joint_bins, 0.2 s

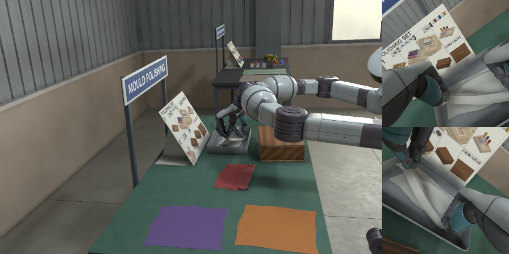R joints 124 62 -85 91 79 -75 30, 806 -420 25, -27 0 -96, 96 -1 -27, 0, tips 15 56 151, 26 60 154, 5 63 155. L joints 130 1 -88 71 60 -79 69, 867 -250 89, -1 0 -100, -100 7 1, 0, tips 19 -52 153, 28 -62 155, 6 -63 154. Torso joints 290. Base. Camera 627 1549 733, 22 -92 -31, -98 -21 -6

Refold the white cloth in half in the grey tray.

128 128 128 128 128 128 128 0 128 128 128 128 128 128 128 128 128 128 125 130 118 130 136 115 0 128 128 128 128 128 128 128 128 128 129 128 128 128
